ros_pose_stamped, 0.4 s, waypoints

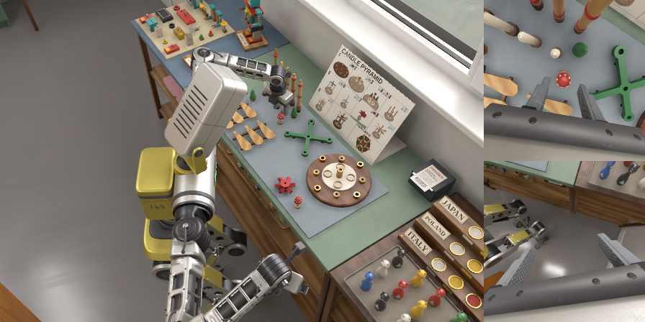R 303 -334 290, 17 30 -94, 87 -50 0, 110. L 355 519 92, 10 10 -99, 70 -72 0, 48. Base. Camera 225 -881 1508, -2 62 -78, 100 -1 -4
right_pose: {position: {x: 0.3034, y: -0.3344, z: 0.2905}, orientation: {x: -0.854, y: -0.491, z: -0.149, w: 0.087}}
right_gripper: {position: 0.1100}
left_pose: {position: {x: 0.3551, y: 0.5195, z: 0.0921}, orientation: {x: -0.924, y: -0.376, z: -0.067, w: 0.028}}
left_gripper: {position: 0.0476}
base: {forward: 0.0000, left: 0.0000, turn_left: 0.000}

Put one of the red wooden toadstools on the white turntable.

left_pose: {position: {x: 0.3544, y: 0.5205, z: 0.0871}, orientation: {x: -0.924, y: -0.375, z: -0.067, w: 0.028}}
